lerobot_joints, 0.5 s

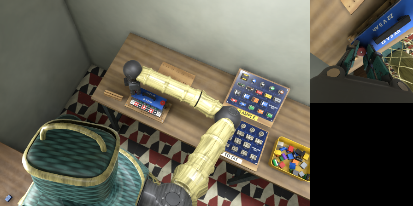R joints 62 19 99 110 65 98 149, 574 114 921, 0 0 -100, -89 -46 0, 23. Torso joints 785. Base. Camera 64 -168 2269, 33 11 -94, 34 -94 1
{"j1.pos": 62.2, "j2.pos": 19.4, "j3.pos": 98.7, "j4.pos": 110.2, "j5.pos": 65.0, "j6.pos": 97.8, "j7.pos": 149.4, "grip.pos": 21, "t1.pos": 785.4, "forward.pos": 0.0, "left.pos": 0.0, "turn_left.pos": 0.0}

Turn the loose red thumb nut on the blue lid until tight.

{"j1.pos": 61.7, "j2.pos": 19.4, "j3.pos": 99.2, "j4.pos": 110.2, "j5.pos": 64.6, "j6.pos": 98.3, "j7.pos": 154.3, "grip.pos": 0, "t1.pos": 785.3, "forward.pos": -0.1, "left.pos": 0.0, "turn_left.pos": 0.0}
